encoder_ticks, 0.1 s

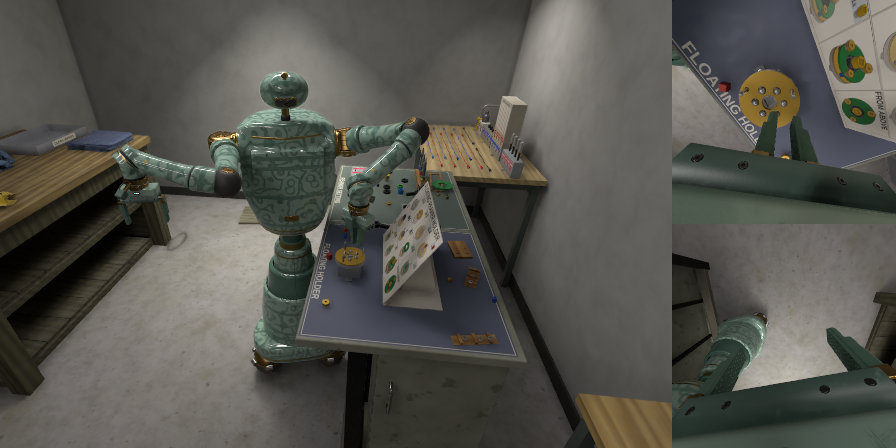R joints 92 -13 75 117 38 131 28, 320 -477 224, 0 0 -100, 0 -100 0, 110. L joints -55 139 49 115 124 -74 28, 422 213 140, 0 0 -100, 82 57 0, 18. Torso joints 382. Base. Camera 1441 -24 849, -84 13 -52, 15 99 1
3096,1902,2900,3382,2480,3541,2363,110,1418,3630,2602,3356,3455,1205,2366,18,382,0,0,2048

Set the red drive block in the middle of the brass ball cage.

3098,1909,2903,3381,2482,3540,2357,110,1421,3634,2602,3362,3454,1205,2375,18,382,-7,-5,2031
